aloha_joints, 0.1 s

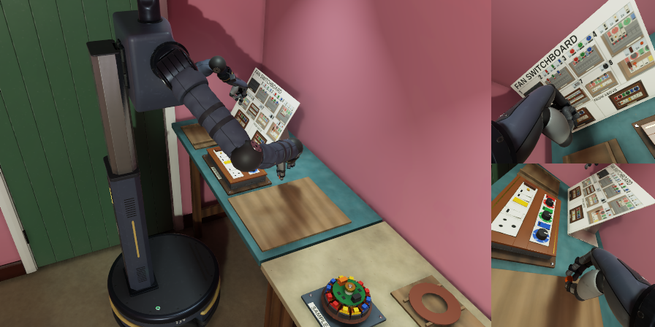R joints 31 54 -61 90 87 -41 -51, 461 -233 871, 1 -1 -100, 38 92 0, 7, tips 15 35 124, 24 58 126, 5 56 125, -10 41 58, -21 40 53. L joints 7 28 -25 123 7 -86 40, 465 198 988, 0 0 -100, -99 -11 0, 0, tips 21 -44 80, 18 -46 124, 6 -44 75, -10 -40 66, -22 -39 60. Torso joints 860. Base. Camera -242 -1384 1853, 35 74 -57, 91 -41 3
[0.128, 0.489, -0.428, 2.150, 0.115, -1.508, 0.698, 0.00, 0.021, -0.044, 0.080, 0.018, -0.046, 0.124, 0.006, -0.044, 0.075, -0.010, -0.040, 0.066, -0.022, -0.039, 0.060, 0.542, 0.935, -1.063, 1.576, 1.511, -0.722, -0.897, 0.07, 0.015, 0.035, 0.124, 0.024, 0.058, 0.126, 0.005, 0.056, 0.125, -0.010, 0.041, 0.058, -0.021, 0.040, 0.053, 0.860, 0.000, 0.000, 0.000]

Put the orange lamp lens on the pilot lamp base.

[0.125, 0.491, -0.427, 2.151, 0.115, -1.506, 0.698, 0.00, 0.022, -0.045, 0.081, 0.017, -0.048, 0.125, 0.006, -0.043, 0.075, -0.010, -0.040, 0.066, -0.022, -0.039, 0.060, 0.470, 0.953, -1.049, 1.779, 1.137, -0.659, -0.376, 0.00, 0.017, 0.047, 0.120, 0.022, 0.050, 0.123, 0.005, 0.051, 0.123, -0.010, 0.041, 0.056, -0.021, 0.040, 0.052, 0.860, 0.000, 0.000, 0.000]
